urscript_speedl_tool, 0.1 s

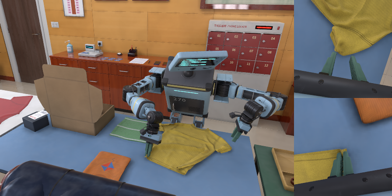R 13 755 925, -18 93 -33, -89 -1 46, 4. L 507 692 998, -30 95 7, 24 1 97, 35. Base. Camera 1536, 0 41 91, 100 -1 0

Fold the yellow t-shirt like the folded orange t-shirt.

speedl(in_tool([0.000, 0.000, 0.000, 0.00, 0.00, 0.00]), a=5) # right
rq_move(244) # right
speedl(in_tool([-0.023, -0.004, 0.129, -0.19, 0.25, 0.53]), a=5) # left
rq_move(174) # left
set_base([0.000, 0.000, 0.00])
